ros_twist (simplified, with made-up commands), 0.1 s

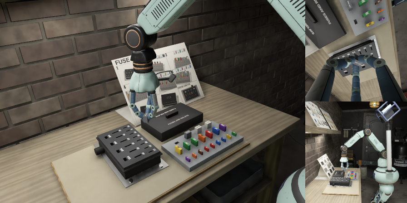R 458 246 165, -2 2 -100, -66 75 3, 10, tips 0 -11 145, 12 7 146, -12 7 146. Base. Camera -175 546 555, 80 -41 -44, -48 -87 -6

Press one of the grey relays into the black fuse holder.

twist: {linear: {x: 0.070, y: 0.198, z: 0.000}, angular: {x: 0.03, y: 0.06, z: 0.89}}
gripper: {position: 0.028}
thumb: {thumb_x: 0.000, thumb_y: 0.000, thumb_z: 0.000}
index: {index_x: 0.000, index_y: 0.000, index_z: 0.000}
middle: {middle_x: 0.000, middle_y: 0.000, middle_z: 0.000}
cmd_vel: {linear: {x: 0.000, y: 0.000}, angular: {z: 0.00}}
